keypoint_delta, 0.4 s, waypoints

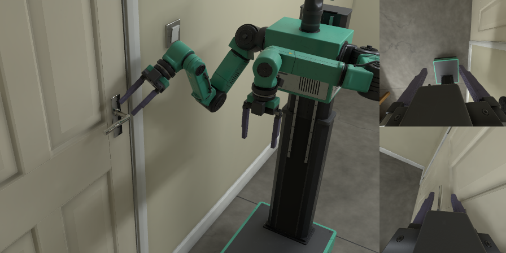R -175 680 1236, -68 55 -49, -73 -46 50, 42. L 211 715 1116, 0 100 0, -84 0 54, 80. Camera 1764, 1 52 85, 100 -2 0

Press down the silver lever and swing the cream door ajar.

R500523500 L500524501500499499500499499
